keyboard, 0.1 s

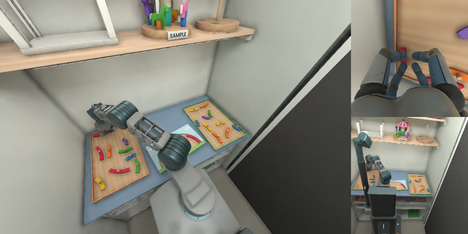R -513 716 536, -24 94 22, -16 19 -97, 24, tips 0 -22 157, 21 0 157, 0 21 157, -22 0 157. Base. Camera 784, 0 73 69, 100 0 0

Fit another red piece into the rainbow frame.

> a16 f1 w1 i1 q2
